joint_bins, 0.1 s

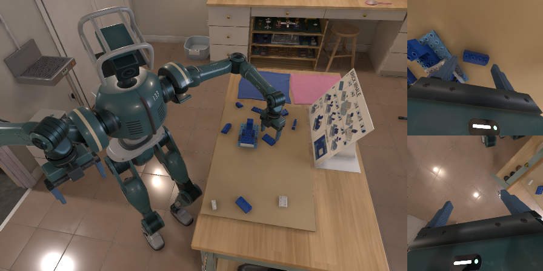R joints -5 127 34 101 -47 104 -150, 339 -340 378, 0 0 -100, 0 100 0, 110. L joints 75 80 -80 98 -93 86 103, 410 461 59, -1 0 -100, 100 -7 -1, 78. Torso joints 391. Base. Camera 913 -365 1008, -54 45 -71, 68 74 -5

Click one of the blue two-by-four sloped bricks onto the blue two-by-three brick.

128 128 128 128 128 128 128 255 125 128 127 127 128 122 127 180 128 128 128 128
